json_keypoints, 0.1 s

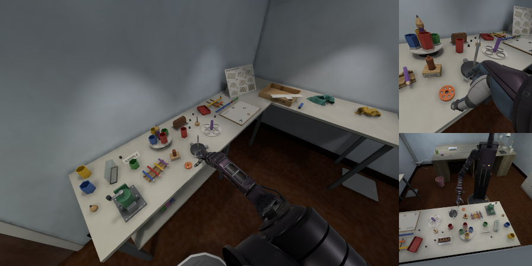R 536 -268 75, 33 48 -82, 82 -57 0, 44, tips 13 1 105, 13 78 105, 5 37 62, -9 33 56, -18 32 50. Base. Head -31 42. Camera 122 -45 710, 64 -38 -67, -51 -86 0
{"arm": {"points": [496.9, -324.8, 172.9, 510.2, -249.3, 75.1, 562.5, -285.9, 74.9], "thumb": [12.8, 0.7, 104.7], "index": [13.0, 77.6, 105.4], "middle": [5.0, 36.8, 62.4], "ring": [-8.6, 33.5, 55.9], "little": [-17.6, 32.4, 50.1]}, "base": [0.0, 0.0, 0.000], "head": [-0.533, 0.734]}

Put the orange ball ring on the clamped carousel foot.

{"arm": {"points": [514.8, -305.0, 142.6, 530.4, -231.1, 44.7, 578.7, -265.0, 44.6], "thumb": [12.8, 6.4, 104.8], "index": [13.0, 71.8, 105.5], "middle": [5.0, 36.8, 61.9], "ring": [-8.6, 33.5, 54.9], "little": [-18.0, 33.1, 50.4]}}
